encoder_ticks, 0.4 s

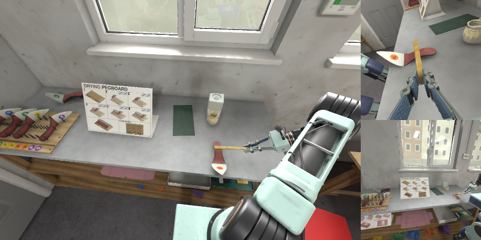R joints 40 71 -7 74 41 87 20, 439 -174 67, -3 83 -56, 100 4 1, 13. Torso joints 409. Base. Head 6 49. Camera -2 143 763, 66 7 -75, 10 -99 0
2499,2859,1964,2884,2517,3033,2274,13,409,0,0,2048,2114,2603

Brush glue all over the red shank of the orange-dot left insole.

2524,2844,1970,2943,2518,2995,2200,9,409,0,0,2048,2112,2602
